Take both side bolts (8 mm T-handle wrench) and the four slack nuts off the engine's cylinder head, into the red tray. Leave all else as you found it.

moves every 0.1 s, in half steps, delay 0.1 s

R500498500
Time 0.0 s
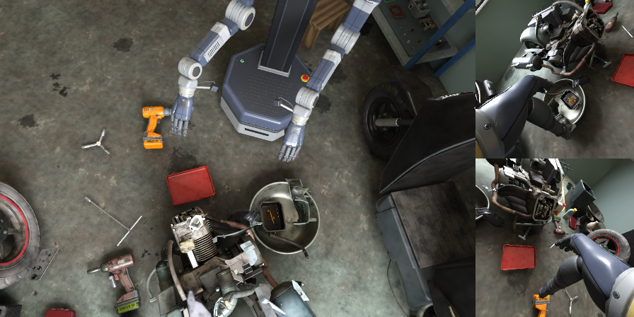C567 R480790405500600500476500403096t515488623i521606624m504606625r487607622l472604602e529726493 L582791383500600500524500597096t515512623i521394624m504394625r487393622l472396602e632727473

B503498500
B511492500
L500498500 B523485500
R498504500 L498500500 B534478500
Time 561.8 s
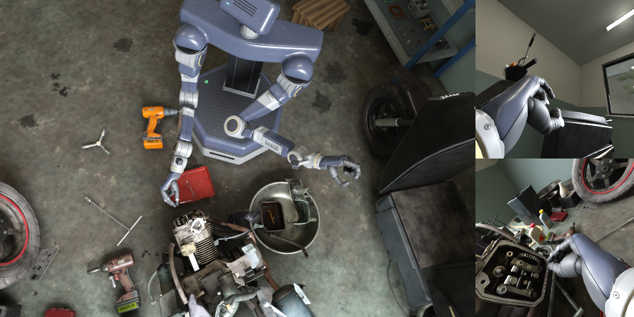C567 R471833329539542418408521467000t515543624i524552626m507551625r490541561l479540555e478825457 L628741329557496418460586468012t518472606i517434608m506457574r490460566l478461560e533797406

R503502494541544418500
R503502494541542418500
R502502496541542416500
R502502496541542420500
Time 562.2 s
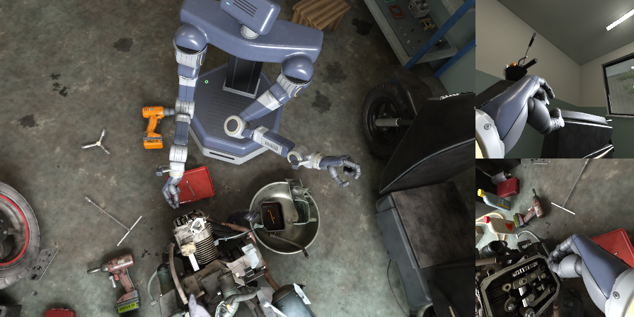C567 R471833327539542418437577509000t515543624i524552626m507551625r490541561l479540555e474822440 L628741329557496418460586468012t518472606i517434608m506457574r490460566l478461560e533797406

R500502496533534435500m499499499
R500500498523524452500
R500500500513512475500
Rm500498499
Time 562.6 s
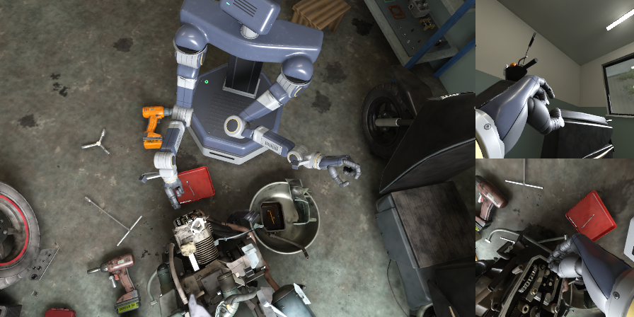C567 R472833327539543418480590538000t515543624i524552626m506551625r490541561l479540555e472817428 L628741329557496418460586468012t518472606i517434608m506457574r490460566l478461560e533797406

R500500500500500500500
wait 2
R505504490
R513508477
R515510475
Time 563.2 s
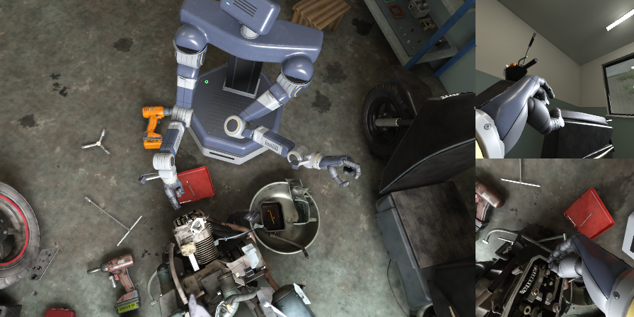C567 R472834326539543419481590539000t515543624i524552626m506551625r490541561l479540555e472816427 L628741329557496418460586468012t518472606i517434608m506457574r490460566l478461560e533797406

R512510479
R508508485
R505504489
R505502490
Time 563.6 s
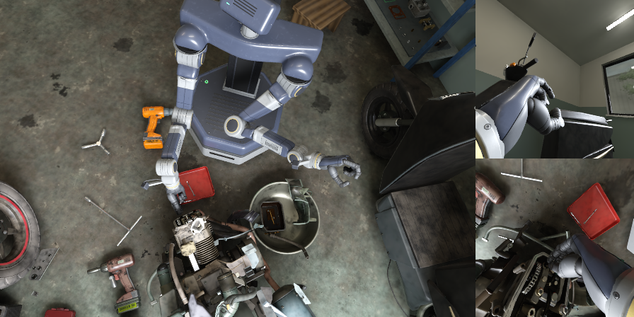C567 R475836321539543419481590539000t515543624i524552626m506551625r490541561l479540555e473814424 L628741329557496418460586468012t518472606i517434608m506457574r490460566l478461560e533797406

R503502494
R502502496
R502500496
hold
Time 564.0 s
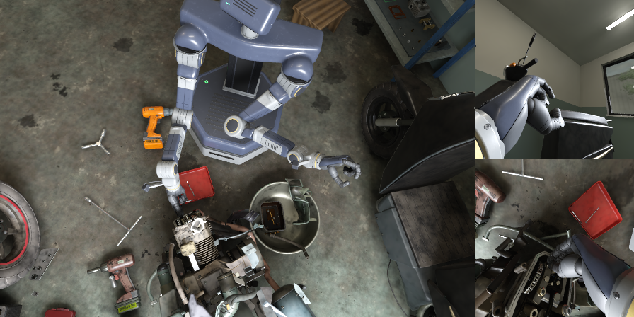C567 R475837319539543419481590539000t515543624i524552626m506551625r490541561l479540555e473814423 L628741329557496418460586468012t518472606i517434608m506457574r490460566l478461560e533797406

Rt500507498i499497499m500497499l500500501
Rt501513495i498494497m500494497r500501499l501500500
Rt502517493i498492496m499492496r500501498l500501498
Rr500500497
Rr499501497l500500498
Rl500501498
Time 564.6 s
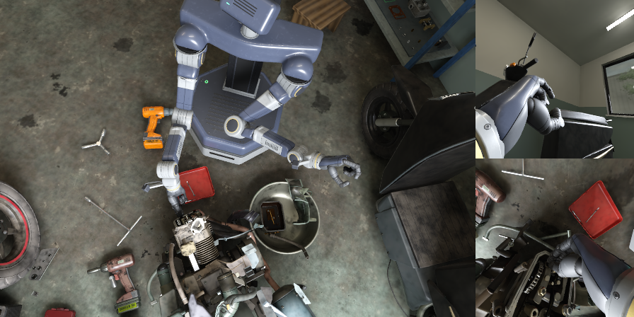C567 R476837319539543419481590538000t515545624i524551625m506550624r490541559l479541553e473814422 L628741329557496418460586468012t518472606i517434608m506457574r490460566l478461560e533797406

Rr500501498
R502502498r500501499
R502502496r500501499
R504502496
hold
R502502496
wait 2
R500500502t501513494i498495498m500496498
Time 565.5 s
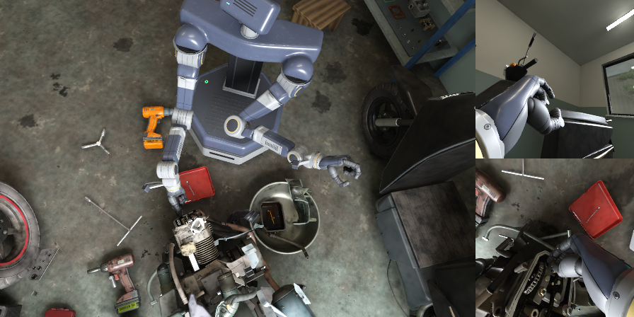C567 R476837319539543419481590538000t515545624i524551625m505549624r490543556l478542551e473813422 L628741329557496418460586468012t518472606i517434608m506457574r490460566l478461560e533797406

R497496508502502496500t501503498i499501500m501503500r500498503l500499501
R497496508508510481500t500491500i501508500m501511501r500499505l501499504
R498496502516520464500t500486501i501510500m500512501r500498506l501498505
R498498500526530445500i500508500m500509501
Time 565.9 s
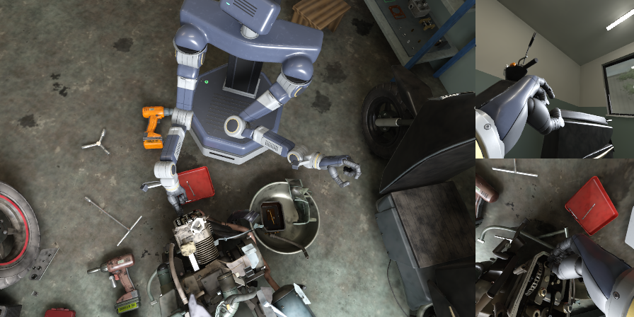C567 R475837320539543418492590543001t516541623i524556625m506557624r490541560l479541554e473813422 L628741329557496418460586468012t518472606i517434608m506457574r490460566l478461560e533797406

R500498500534536431500r500500502
R500498500536540426500r500500502l500500502
R500498500534538427500r500500502
R498498502527530441500r500500502l500500502
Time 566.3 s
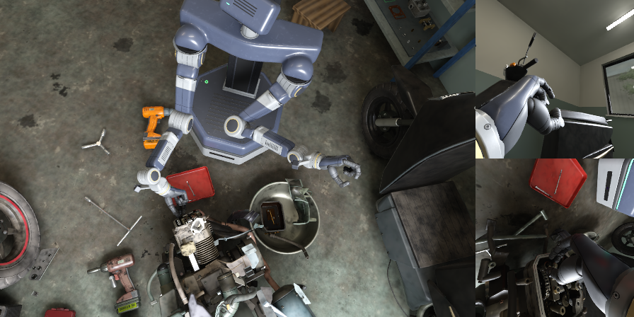C567 R475837319538543418548566558017t515531624i524562625m506563625r490541564l479540557e472808415 L628741329557496418460586468012t518472606i517434608m506457574r490460566l478461560e533797406

R498498502521522456500r500500502
R500500500513514473500e510488485
R502502498l500499501
R505502494
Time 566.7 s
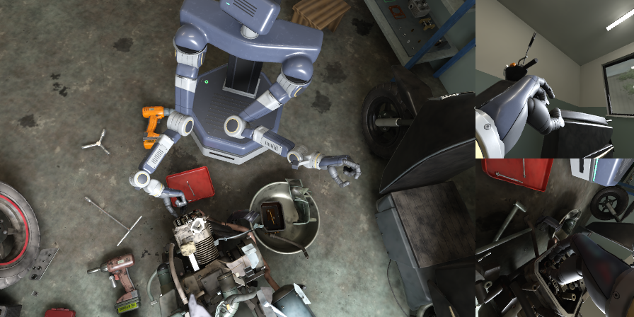C567 R475837319539543419572540556017t515531624i524562625m506563625r490540566l479540559e472805411 L628741329557496418460586468012t518472606i517434608m506457574r490460566l478461560e533797406

R503502494
R503502494500500500500
R502502496t500501500i500501500
Rt500505500i500497500m500495500
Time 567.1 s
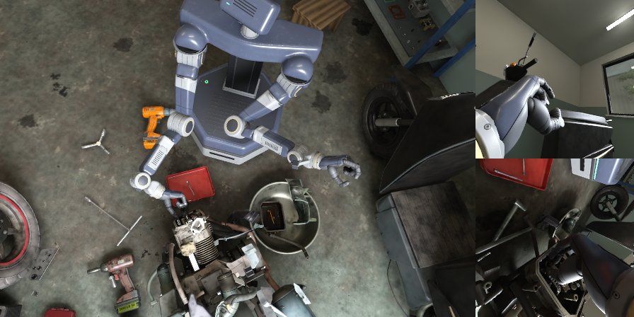C567 R476838318539543419572540556017t515531624i524562625m506563625r490540566l478539560e472804410 L628741329557496418460586468012t518472606i517434608m506457574r490460566l478461560e533797406

hold
Rt499505500i500496500m500495500
Rt499505500i500496500m500495500
Rt499500500i500496500m500495500
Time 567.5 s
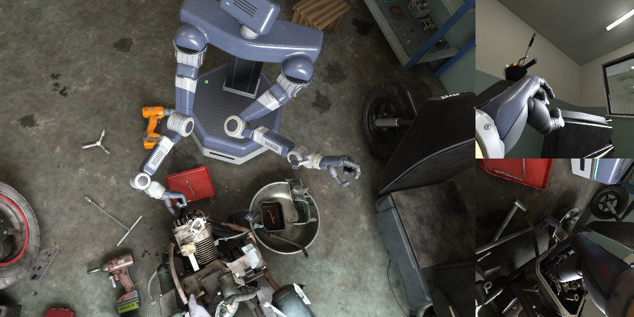C567 R476838318539543419572540556008t515535625i524559625m506558625r490540566l478539560e472804410 L628741329557496418460586468012t518472606i517434608m506457574r490460566l478461560e533797406

Ri500496501m500500499
Ri500496500m500501499
Rt500503499i500499499m500498499
Rt501509498i499498499m500494499r500500499l501500499
Rt501512496i499497498m500493498r500500497l501500497
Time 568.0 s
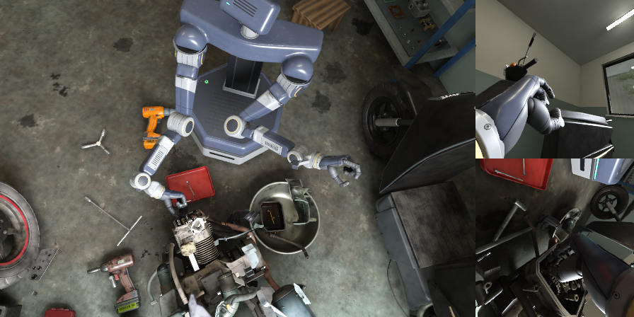C567 R476838318539543419572540556006t515535625i524555626m506557625r490540566l478539560e472804410 L628741329557496418460586468012t518472606i517434608m506457574r490460566l478461560e533797406

Rt501512496i499495498m499493497
Rt501513496i499494498m499492497r500500497l501500497
R502500498t500507498i499496499m499493497r500500497
Rt500503499i499498499m500497498r500500497l500500498
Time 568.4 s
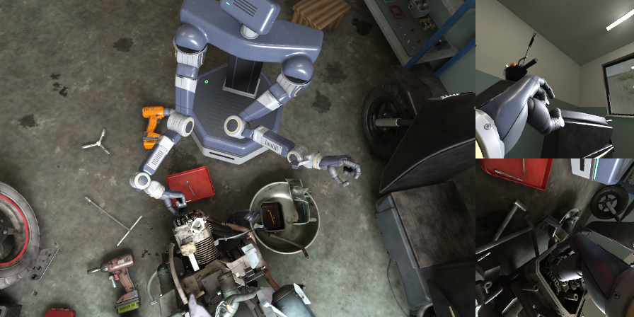C567 R475838318539543419572540556000t516543622i524553624m506553625r490540563l479539557e472804410 L628741329557496418460586468012t518472606i517434608m506457574r490460566l478461560e533797406

Rt500504498r500500497l500501498
Rt501506498i499497499m500497498r500501498e509494493
Ri499496499m500496498l500501499e522490486
Rt501508497m500495498r499501499l500501499e526486483
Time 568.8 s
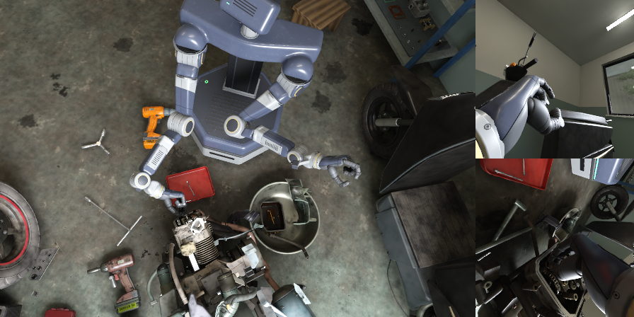C567 R475838318539543419572540556000t516543622i523554624m506553624r490541559l479540554e473804410 L628741329557496418460586468012t518472606i517434608m506457574r490460566l478461560e533797406

Re528484481
Rt501510496i499495498m500494497r500501498l500501499e528482481
Re526480481
Re524476481
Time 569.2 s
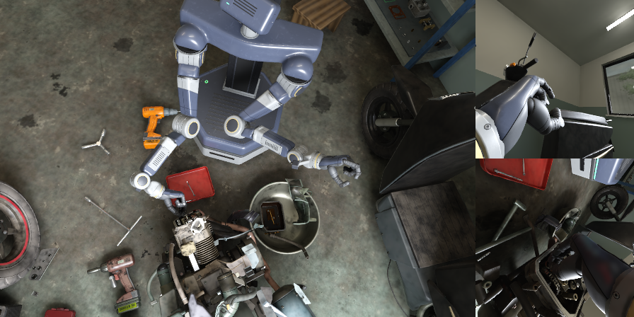C567 R475837318539543419572540556000t516543622i523553625m506553624r490541558l478541553e479801406 L628741329557496418460586468012t518472606i517434608m506457574r490460566l478461560e533797406

Ri499495498r500501498l500501499e522474480
Re522474480
Re521472478
Re518470480
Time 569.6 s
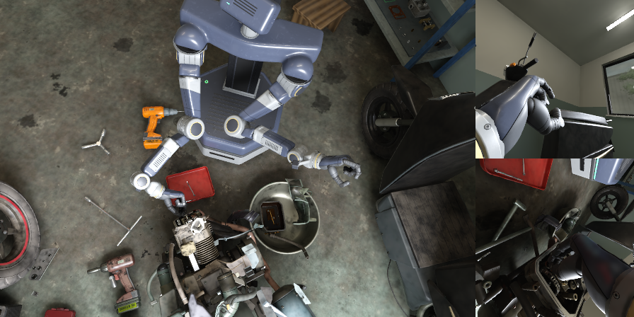C567 R476837318539543419572540556000t516543622i523553624m506553624r490543556l478542551e484796402 L628741329557496418460586468012t518472606i517434608m506457574r490460566l478461560e533797406

Re514468479
R502502498497498508500e516474482
R502502498482480538500
R502504498466462573500
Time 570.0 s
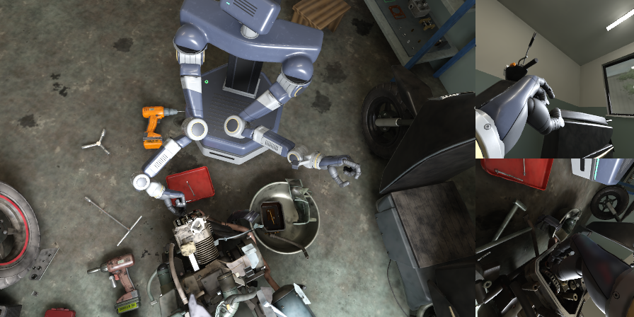C567 R476837318539543418571542556000t516543622i523553624m506553624r490543556l478542551e489790398 L628741329557496418460586468012t518472606i517434608m506457574r490460566l478461560e533797406

R502504498458454588500
R502504496458452592500
R502502496458452592500
R502502496456452592500e529564580
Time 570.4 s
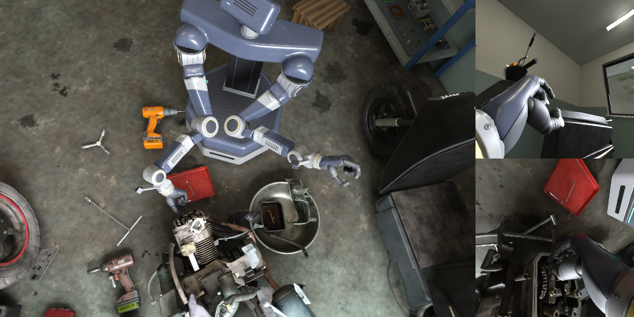C567 R476837318539543419514585552000t516543622i523553624m506551624r490543556l478542551e499799407 L628741329557496418460586468012t518472606i517434608m506457574r490460566l478461560e533797406

R502504496456452592500
R502502496456450592500
R502502496456450592500
R502502496456452592500
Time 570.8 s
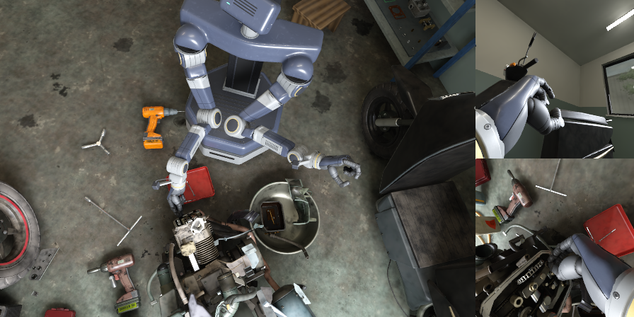C567 R476838319539543419442580515000t516543622i523552624m506551624r490543556l478542551e502813426 L628741329557496418460586468012t518472606i517434608m506457574r490460566l478461560e533797406

R502502496456452592500
R502500496456450592500
R503500494456450592500
R504500496456452590500
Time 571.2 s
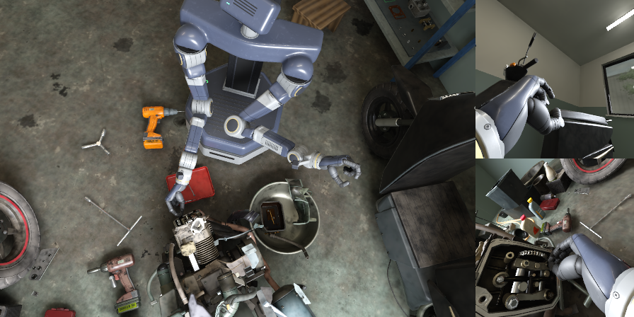C567 R476838319539543419408523468000t516543622i523552624m506550623r490543556l478542551e493822445 L628741329557496418460586468012t518472606i517434608m506457574r490460566l478461560e533797406

R504500496459456582500
R503500494464462574500
R503500494466462573500
R505500494463458580500
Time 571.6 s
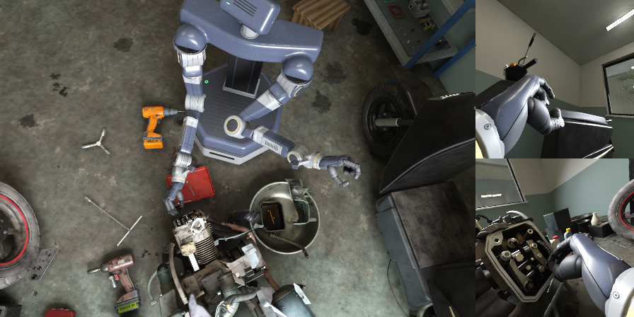C567 R476838319539543418429457444000t516543622i523552624m506550623r490543556l478542551e485824451 L628741329557496418460586468012t518472606i517434608m506457574r490460566l478461560e533797406

R505502494458452588500
R504502496456450592500
R503502494456450592500
R503502494456452592500
